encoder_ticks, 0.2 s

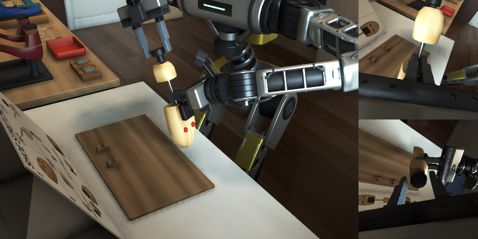R joints 110 27 -85 105 -63 76 -122, 364 23 1033, -3 40 -92, -38 84 38, 46. L joints 93 68 -108 125 145 -28 108, 360 73 925, 8 -91 -41, -100 -8 0, 7. Torso joints 323. Base. Camera 1029 693 1418, -63 -57 -53, -67 74 0
3303,2350,1084,3244,1328,2911,661,46,3102,2820,824,3474,3693,1732,3281,7,323,0,0,2048

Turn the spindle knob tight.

3303,2347,1084,3244,1327,2913,632,46,3101,2820,824,3474,3694,1732,3279,0,324,0,0,2048
